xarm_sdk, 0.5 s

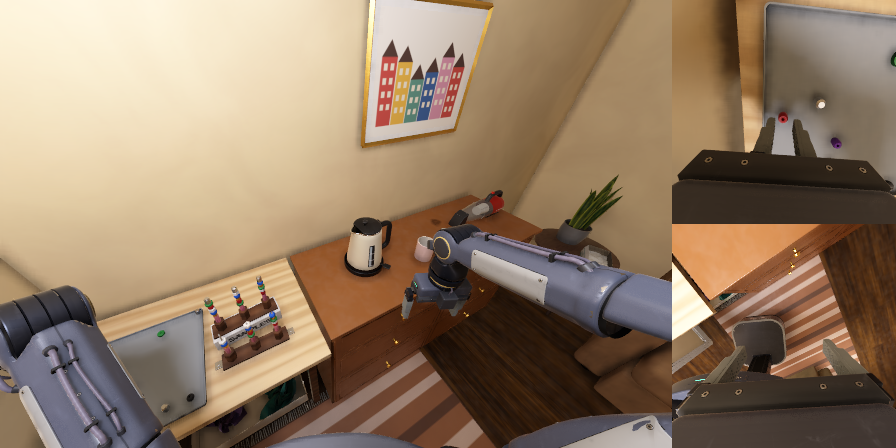R 364 -252 1063, 0 -1 -100, 0 -100 1, 110. L 326 673 849, 0 -1 -100, 41 -91 1, 25. Base. Camera 59 -3 1568, 80 -4 -60, -5 -100 0
right.set_servo_cartesian([364.3, -252.4, 1063.1, 179.7, -0.2, -0.2])
right.set_gripper_position(850)
left.set_servo_cartesian([325.6, 673.0, 849.1, 179.5, 0.0, 24.0])
left.set_gripper_position(190)
base.move(0.0, 0.0, 0.0)

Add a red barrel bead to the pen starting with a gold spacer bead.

right.set_servo_cartesian([364.2, -252.6, 1063.1, 179.7, -0.2, -0.2])
left.set_servo_cartesian([325.4, 672.7, 829.6, 179.9, -0.2, 24.0])
base.move(0.1, -0.1, 0.0)
